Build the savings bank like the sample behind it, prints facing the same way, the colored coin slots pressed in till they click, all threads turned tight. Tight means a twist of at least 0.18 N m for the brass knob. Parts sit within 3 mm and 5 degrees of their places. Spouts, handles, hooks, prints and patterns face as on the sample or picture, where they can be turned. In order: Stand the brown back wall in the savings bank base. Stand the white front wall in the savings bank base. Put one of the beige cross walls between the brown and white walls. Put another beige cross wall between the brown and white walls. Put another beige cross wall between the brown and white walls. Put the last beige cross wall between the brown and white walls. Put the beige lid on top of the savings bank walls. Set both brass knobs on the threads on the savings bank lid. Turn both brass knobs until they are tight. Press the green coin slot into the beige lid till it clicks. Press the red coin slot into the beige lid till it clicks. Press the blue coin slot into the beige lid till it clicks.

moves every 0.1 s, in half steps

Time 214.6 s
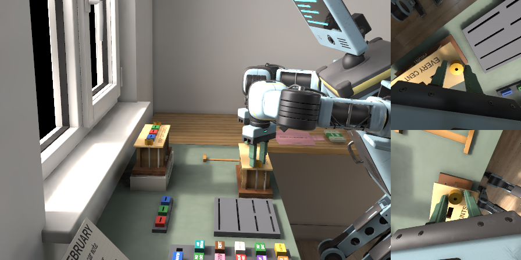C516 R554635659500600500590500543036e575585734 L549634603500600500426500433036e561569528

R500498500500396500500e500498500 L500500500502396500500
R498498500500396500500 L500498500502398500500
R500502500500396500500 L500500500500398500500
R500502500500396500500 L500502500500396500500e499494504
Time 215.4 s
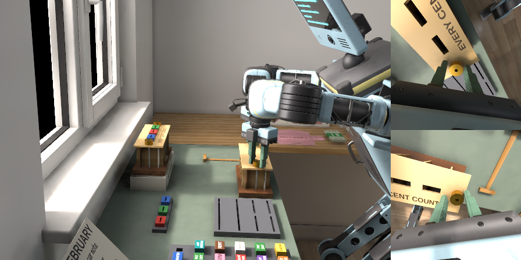C516 R554635659500600501448500586036e575585734 L549634603500600501572501431036e562566529

R500498500500396500500 L502498500500396498500
R500500500500396500500 L500500500500396500500
R500500500500396498500 L500500500500396500500e502488502
R500500500500396498500 L500500500502396500500
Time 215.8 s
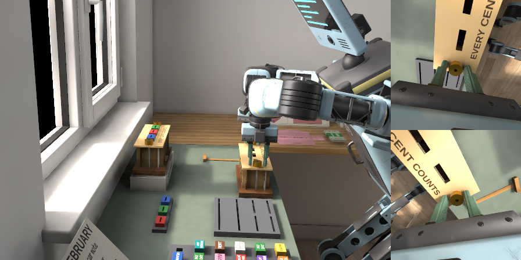C516 R554635659500600501406500534036e575585734 L549634603500600500600500491036e562564529

R500500500500396500500e501496504 L500500500502398500500
R500500500500396500500 L500500498500398500500e503484505
R500500500500396500500 L500500500500398500500
R500500500498396498500 L500500500500396500500
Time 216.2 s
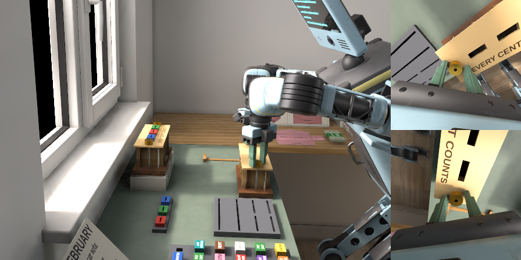C516 R554635659500600501409500458036e575585734 L549634603500600501577500563036e562561530

R500500500500396498500e500498500 L500500500500396500500
R500500500500396500500 L500500500500398500500
R500500500500396500500 L500500500500398500500e503482507
R500502500500396500500 L500500500500396500500
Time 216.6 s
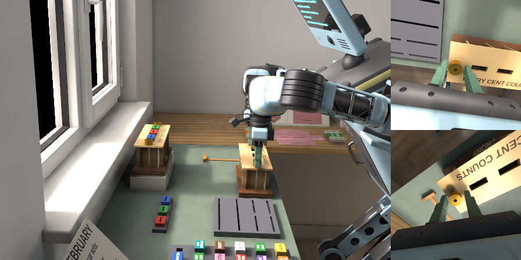C516 R554635659500600501474501404036e575585734 L549634603500600500502500600036e563558531

R500500500500394500500e500496500 L500498500500396500500
R500500500500396500500 L500500500500396500500
R500500500500396500500 L500500500500396500500e503484505
R500500500500396498500 L500500500500398500500
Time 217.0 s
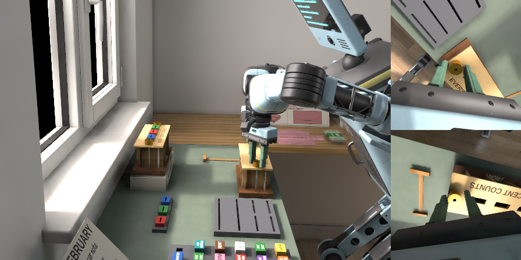C516 R554635659500600500541500409036e575585734 L549634603500600500438500579036e563555532

R500500500500396498500 L500500500500398500500e505480507
R500500500500404500500 L500500500500404500500
R500500500500438500500 L502500500500440500500
L500500500500478500500
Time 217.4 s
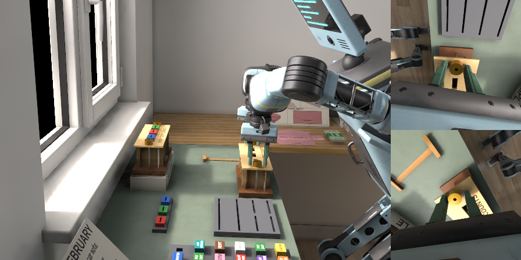C516 R554635659500600501592500461036e575585734 L549634603500600500401500517036e564552533

hold
R500500500500500500484 L500502500500500500484
L500500500
hold
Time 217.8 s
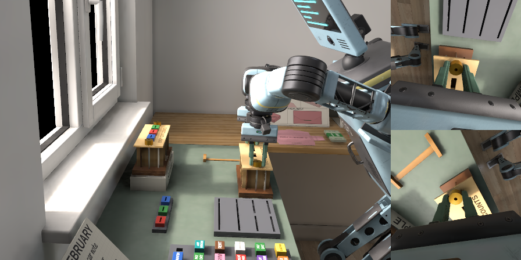C516 R554635659500600501593500462027e575585734 L549634603500600500401500515027e564552533

hold
hold
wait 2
R500500500500544500500e500494500 L500500500500544500500
R500500500500588500500 L500500500500586500500
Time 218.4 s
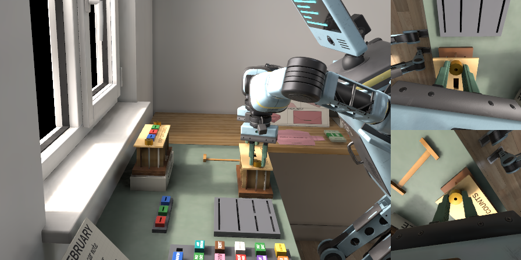C516 R554635659501600501582500443027e575585734 L549634603500600500407500537027e564553533

R502500500500604500500 L500500500500602500500
R502500500500604502500 L500500500500602500500e497512493
R502500498500604502500 L500500500500604500500
R500500498500604500500 L500500500500604500500
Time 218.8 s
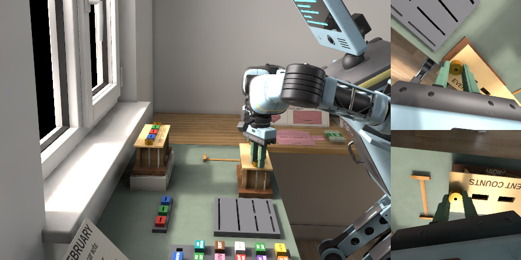C516 R554635659500600500518500402027e575585734 L549634603500600501459499591027e563556531

R500500498500604500500e498496498 L500498500500602500500
R501500496500604500500 L500498502500604500500
R501500496500604500500 L500498502500604500500e498508500
R501500496500604500500 L500498502500602500500
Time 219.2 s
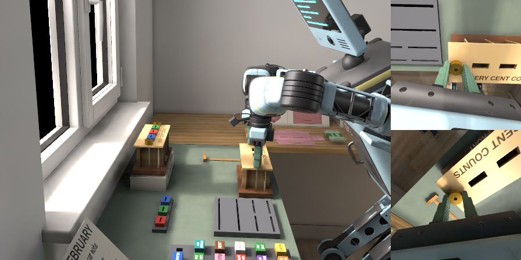C516 R554635660500600500443501418027e576585734 L549634603500600500534500594027e563559530

R499500496500604500500 L500498502500602500500
R499500494500604500500 L499498504500604500500
R499500494500604500500e497496495 L499498504500604500500e496510501
R499500494500604502500 L501498504500604500500
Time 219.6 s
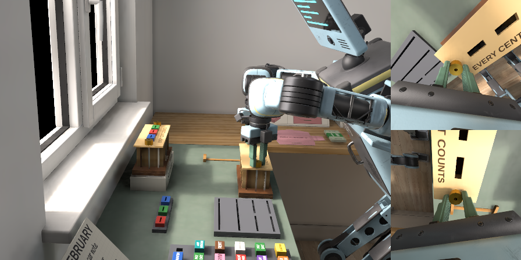C516 R554635660501600501402501481027e576585734 L549634603500600500590500544027e562562529

R499500494500604502500 L501498504502604500500e498508502
R497500493500604502500 L501498504502604500500
R497498493500604502500 L501498504502604500500
R499498494500604502500 L501498506502604500500e498510502
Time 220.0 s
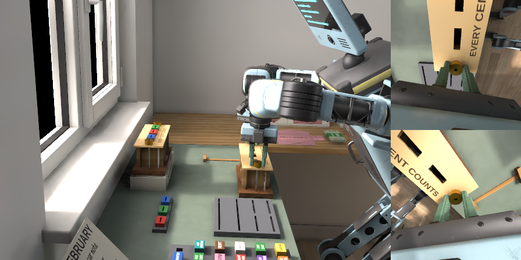C516 R554635660501600501417500555027e575585734 L549635603500600500595500469026e562565529

R499498496500604502500 L501498506500604500500
R499498496500604502500 L501498506500604500500
R499498496499604504500e500496502 L501498506500604498500e498504500
R497498495499604504500 L501498504500604498500
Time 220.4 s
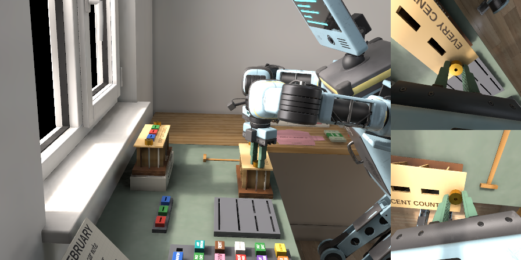C516 R555635659501600500480500598027e575585734 L549635603499600500546500411026e562567528

R496498497500604502500 L501498504500604498500
R496498497500606502500 L501496504500604500500
R498498498502604502500e498494498 L499496504500604500500e500504502
R498498498502604502500 L499498504500604500500
